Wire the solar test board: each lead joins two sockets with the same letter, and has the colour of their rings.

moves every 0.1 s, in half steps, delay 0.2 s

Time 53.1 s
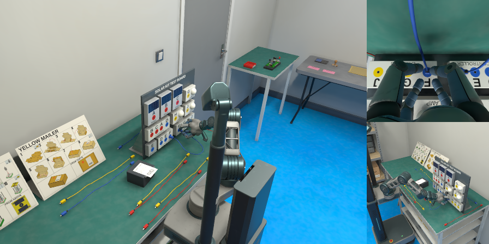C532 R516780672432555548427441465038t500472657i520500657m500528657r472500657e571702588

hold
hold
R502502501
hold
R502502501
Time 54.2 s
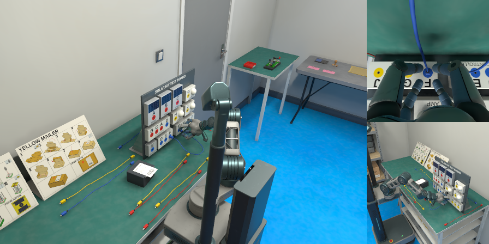C532 R516780672432555548427441465040t500472657i528500658m500530658r470500658e571702589

Ri492500500m500491499r510500499
Ri492500500m500492499
Ri491500499
hold
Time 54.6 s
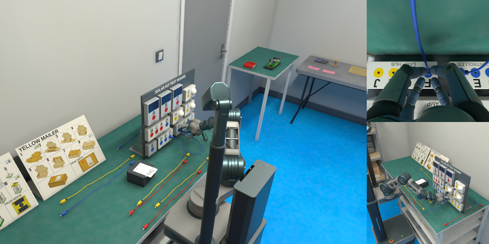C532 R516780672432555548427441465018t500485658i519500659m500522658r479500659e571702589

Ri491500497
Ri487500495
Rt500501499i486500494
Ri484500492
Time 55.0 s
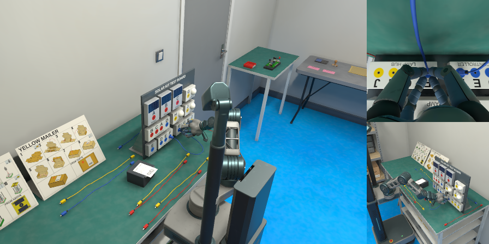C532 R516780672432556548427441465012t500486658i514500659m500516658r484500658e572702589

Rt500501498i483500491
Rt500502498
R497498501t500502499i484500491
R497498503t500503500
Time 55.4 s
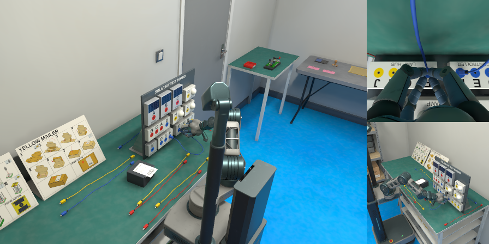C532 R516780672432556548427441465012t500486657i511500659m500516658r484500658e572702589

R494498504
hold
R491498505
R489498506t500501500i498500498
hold
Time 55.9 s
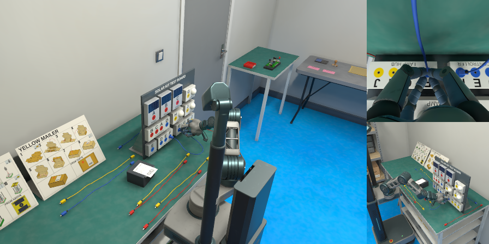C532 R516780672432556548427441465012t500486658i510500658m500516658r484500658e571702589

Rt500502499i496500496
Rt500504498i493500495
Rt500505498i490500495
Rt500506497i487500495
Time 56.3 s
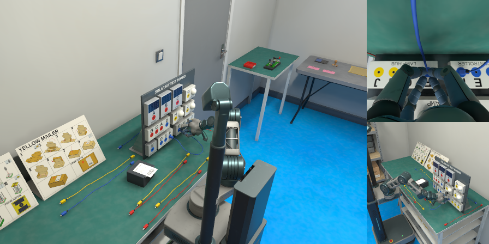C532 R516780673432556548427441465013t500485658i513500658m500516658r484500658e571702589

R490502502
R488502504
R485502505t500501500i496500499
R482500508t500502500i495500499
